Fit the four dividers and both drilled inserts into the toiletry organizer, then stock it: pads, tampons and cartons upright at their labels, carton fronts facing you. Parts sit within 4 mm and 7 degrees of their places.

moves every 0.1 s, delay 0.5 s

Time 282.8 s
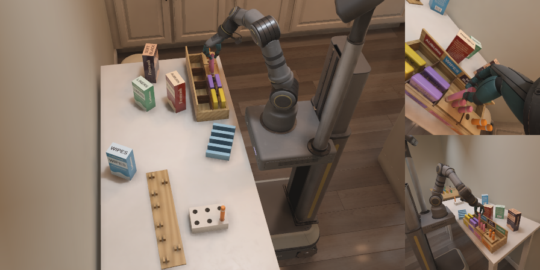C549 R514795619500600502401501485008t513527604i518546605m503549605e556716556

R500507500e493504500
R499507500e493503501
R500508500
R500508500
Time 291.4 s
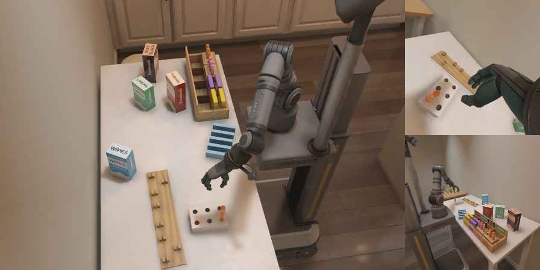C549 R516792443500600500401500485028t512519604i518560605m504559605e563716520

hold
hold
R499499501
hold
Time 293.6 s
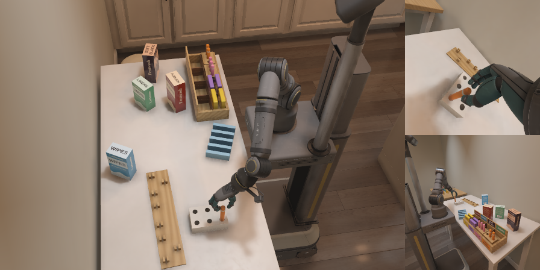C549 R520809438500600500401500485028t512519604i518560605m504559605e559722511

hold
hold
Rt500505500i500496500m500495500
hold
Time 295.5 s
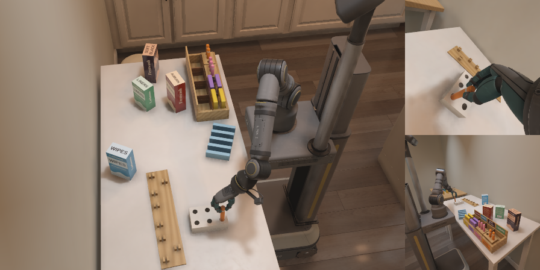C549 R520811438500600500401500485010t513528604i518551606m503550606e558722511

R499473501
R499459501
R500452502
R498444504
R495437508
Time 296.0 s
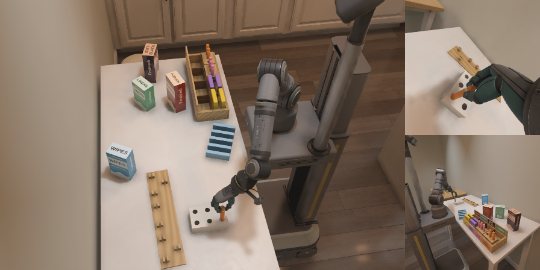C549 R520811438500600500401500485010t513528604i518551605m503550606e558722511

R491433515
R486434523
R481438532
R477444540
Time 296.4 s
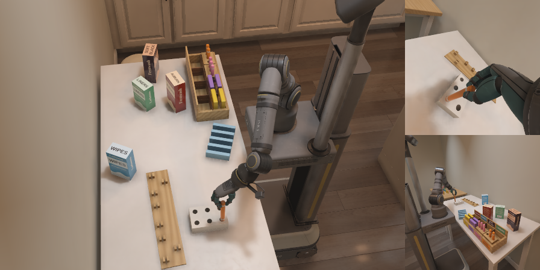C549 R520799438500600500401500485010t513528604i518551605m503550606e561718516

R472452548t500507498i499495498m500496498
R470459553t500508498
R467467558t500509498i499494498m500495498
R467472560i500495498
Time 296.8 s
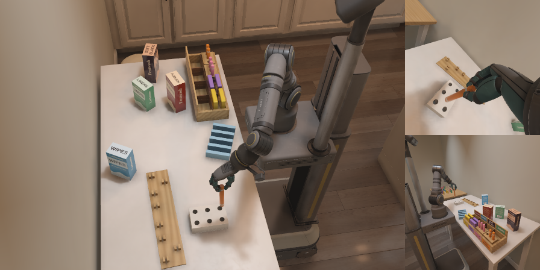C549 R517777443500600500401500485010t513528604i518551605m503550606e566714525

R466478563
R467482564t500510497
R468485566
R469488567
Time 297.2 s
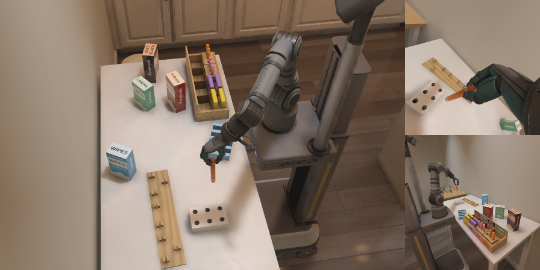C549 R509762458501600500401501485009t513528604i517550605m503549605e573710534

R471491568
R473493569501501500500
R475495570
R478496571
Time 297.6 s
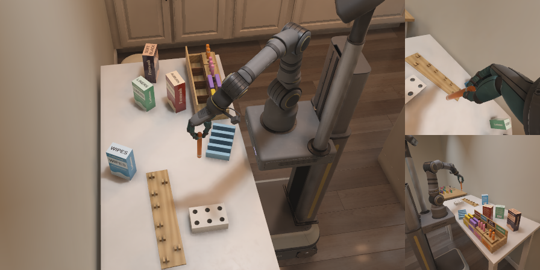C549 R498755478501600499401501484009t513528605i518550605m503549605e580709540

R480498572
R484498573
R487499573
R490499574
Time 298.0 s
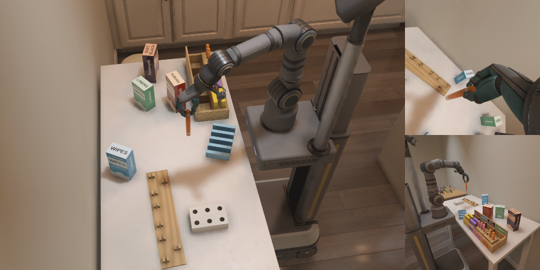C549 R489752500501600499401501485009t513528605i518550605m503549605e583709544

R494500573
R497500574
R501500574
R504500574
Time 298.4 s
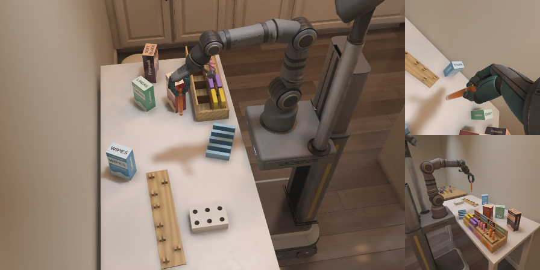C549 R483751523501600499401501485009t513528605i518550605m503549605e584710546

R508501573
R511502573
R514503572
R516504571
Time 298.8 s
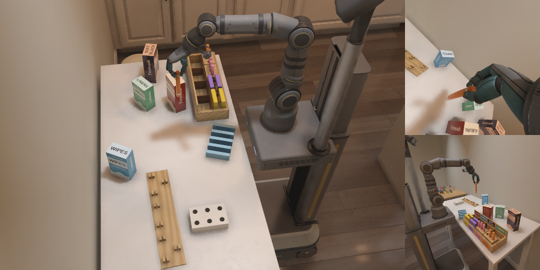C549 R481751547501600499401501485009t513528605i518550605m503549605e583710547

R519506570
R521507570
R523509569
R525511569
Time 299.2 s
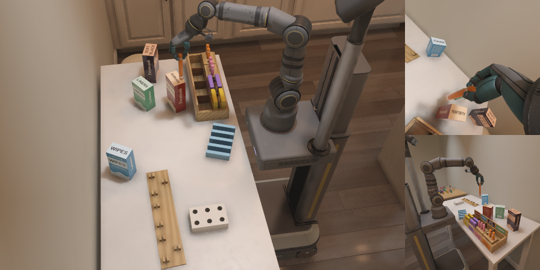C549 R483751570500600499401500485009t513528605i518550605m503549605e580710548

R526514567
R527517566e460513520
R527522564
R527527562500501499500
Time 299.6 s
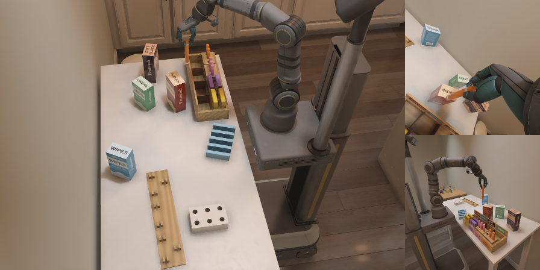C549 R490753593500600499401500485009t513528605i518550605m503549605e572710549

R527534558
R525541553
R522548545
R517553536
